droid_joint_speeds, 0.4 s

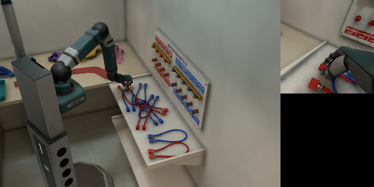R joints -5 61 114 -43 34, 606 81 817, 24 36 -90, 92 -37 10, 15, tips 14 31 126, 22 62 127, 2 59 126. Torso joints 718. Base. Camera -600 -1247 2046, 58 56 -59, 70 -72 0

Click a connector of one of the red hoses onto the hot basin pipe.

[0.10, -0.71, 0.25, 0.59, 0.37, 1.00, 0.000, 0.000, 0.000, 0.000, 0.000, 0.000, 0.000, 0.000, 0.000, 0.000, 0.000, 0.000, 0.000]
